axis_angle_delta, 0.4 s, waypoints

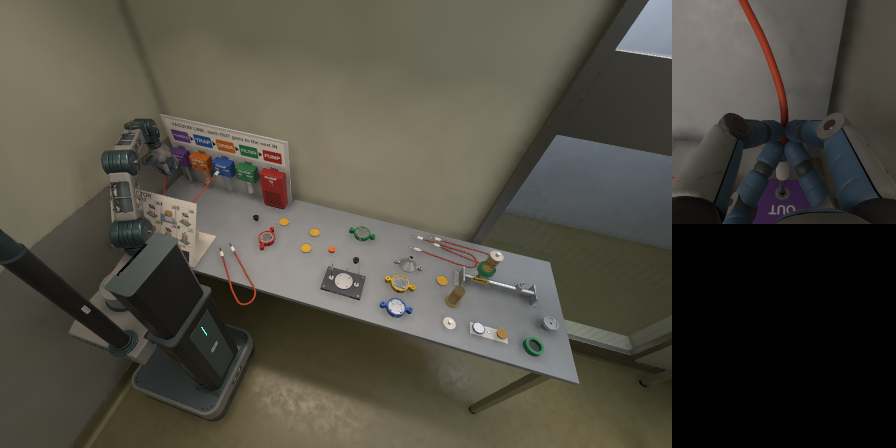R 295 -599 172, 0 -8 -100, 74 -68 5, 9, tips 0 -14 158, 14 0 158, 0 14 156, -13 0 155. Base. Camera -811 338 1183, 15 -65 -75, -96 -29 6

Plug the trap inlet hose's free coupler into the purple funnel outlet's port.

position: 0.1 -1.4 0.1; rotation: -0.94 -0.23 -0.25 0.2; gripper: 0.0; thumb: 0.0 1.5 -0.8; index: -2.1 0.0 -1.3; middle: 0.0 -1.8 -1.1; ring: 1.5 0.0 -0.9
base: 0.0 0.0 0.0
